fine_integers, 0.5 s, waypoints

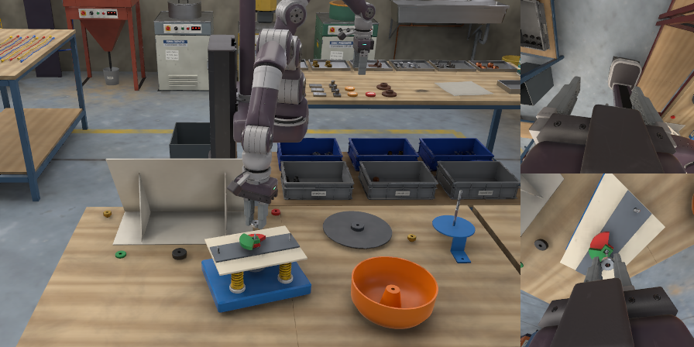R -52 -640 198, 0 0 -100, 88 -47 0, 25. L 398 300 333, 0 0 -100, 0 -100 0, 94. Base. Camera -105 -1801 914, 5 89 -45, 100 -4 2
-5203,-64027,19763,-26906,-16165,-8,2466,39837,30002,33342,-31405,2,13,9400,0,0,0

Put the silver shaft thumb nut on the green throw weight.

-5388,-64115,19471,-26922,-16147,36,0,39845,30028,33333,-31413,3,14,9400,-19,10,2
